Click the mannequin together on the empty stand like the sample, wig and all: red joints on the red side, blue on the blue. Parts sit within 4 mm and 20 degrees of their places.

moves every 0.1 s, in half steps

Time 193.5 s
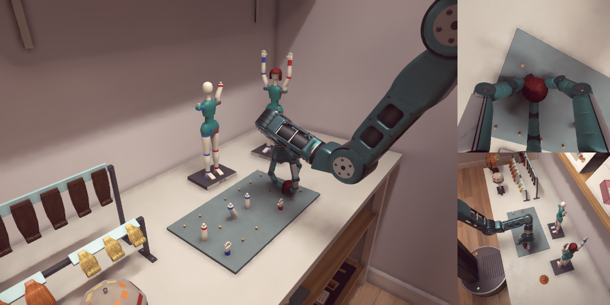C525 R547638473511599491429501430038t500474651i525514652m477513652e572588418

R500508500m526486486
Rm526486486
Rm526486486
Rm526486486
Rm526486486
Rt500518493i475485486m524488488
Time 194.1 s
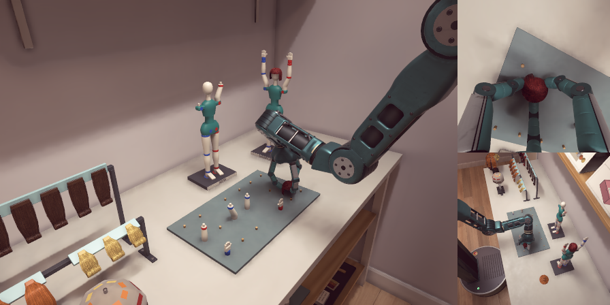C525 R547638473511599491429501430038t500474651i525514652m477513652e572588418

Rt500508497i488493495m511494496
Rt500499500i500500501m500500501
Ri501500500m499500500
Rt500499500i501501500m499501500
Rt500499499i501501499m498501499
Rt500497500i503502500m497502500
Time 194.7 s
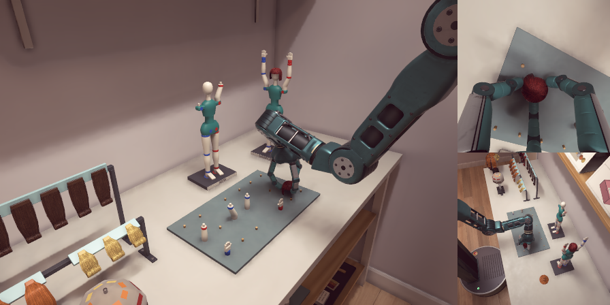C525 R547638473511599491429501430043t500471652i527516652m475515652e572588418

Rt500490500i507504500m491505500
hold
Ri504502500m495503500
hold
R500488500
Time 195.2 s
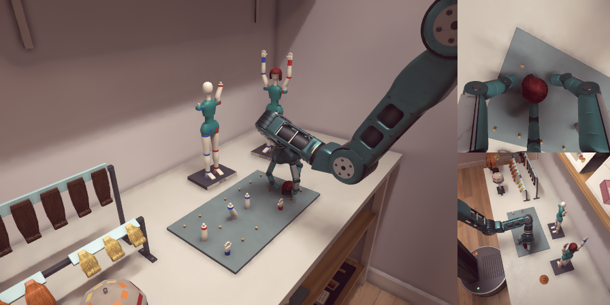C525 R547638473511599491429501430061t500461652i534519652m467519652e572588418

R500470500
R498454500
R498446500502498500500
R498452500504494498500
R498460498506488496500
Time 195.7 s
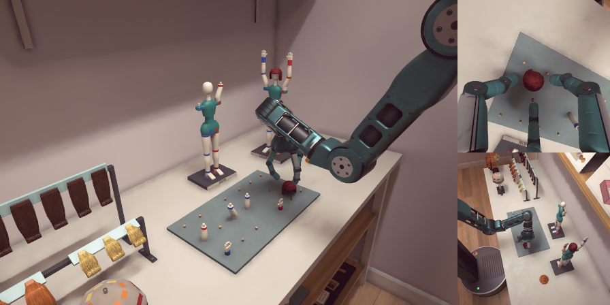C525 R547628473511599492430503429061t500461652i534519652m467519652e571588418

R498470498508484494500
R498478496510482492500
R498486496512480490500
R498490496512480490500
R500490496510480490500
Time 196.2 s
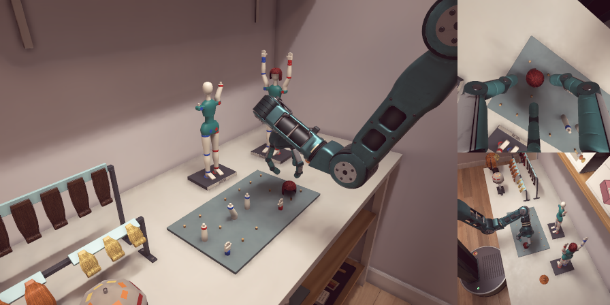C525 R546622473519598504443514419061t500461652i534519652m467519652e572589414

R500492496510480490500
R500492496512480490500
R498494496510480490500
R500496496510480490500
R498498496510480492500
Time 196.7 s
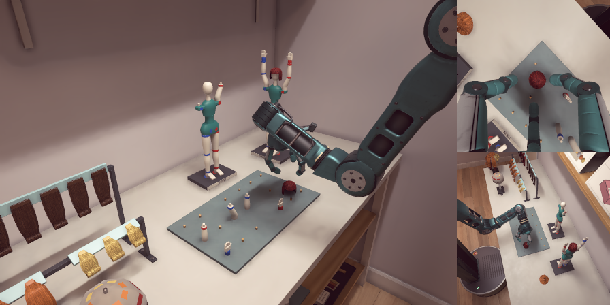C525 R546620472526595517461526412061t500461652i534519652m467519652e574591408

R500502496510480492500
R498506496508482492500
R500516496506488492500
R500524498504492494500
R500530500502494498500
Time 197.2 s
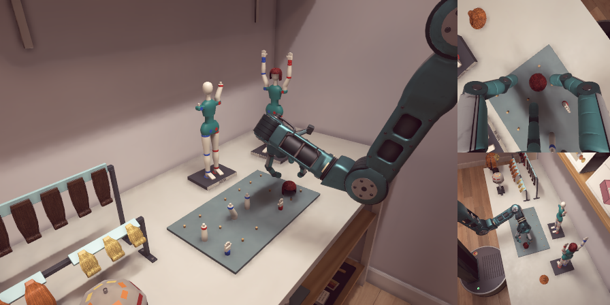C525 R546623471530592527475534410061t500461652i534519652m467519652e577593404

R500532500
R500524500500500500500
R500510500
hold
hold
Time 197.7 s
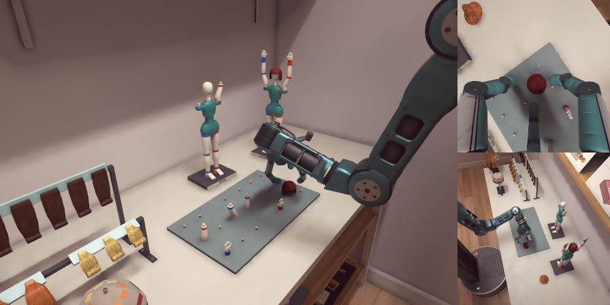C525 R546628471530592527476535409061t500461652i534519652m467519652e579593403

hold
R500510500
R500522500
R500536500
R500542500
R500536500
